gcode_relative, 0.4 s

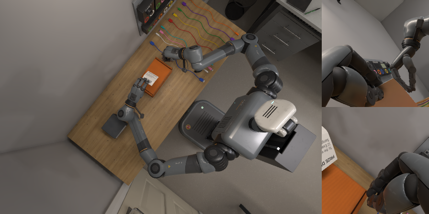R 586 -84 982, 15 14 -98, 97 17 17, 0, tips 17 42 123, 24 53 124, 6 51 125, -13 52 121. L 593 104 1016, 9 -88 -47, -12 46 -88, 0, tips 17 -42 123, 24 -53 124, 6 -55 124, -13 -52 119. Base. Camera 394 238 2068, 5 -7 -100, -81 -59 0

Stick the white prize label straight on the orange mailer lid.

T1 G91 G1 X0.0 Y0.0 Z0.0 A0.0 B0.0 C0.0 S0.5
T2 G91 G1 X7.8 Y-50.1 Z-25.1 A-0.1 B0.0 C-5.7 S0.0
